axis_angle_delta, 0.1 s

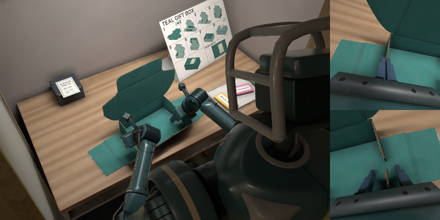R 570 -100 28, 47 10 -88, 19 -98 -1, 54. L 554 133 53, 70 12 -70, 16 -99 0, 2. Base. Camera -182 368 1000, 61 -33 -73, -47 -88 0

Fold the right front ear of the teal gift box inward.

right position: 1.7 0.4 -0.6; rotation: 0.04 0.98 0.21 0.1
left position: -0.2 0.0 -2.2; rotation: 0.11 0.99 -0.05 1.5; gripper: 0.0
base: 0.0 0.0 0.0
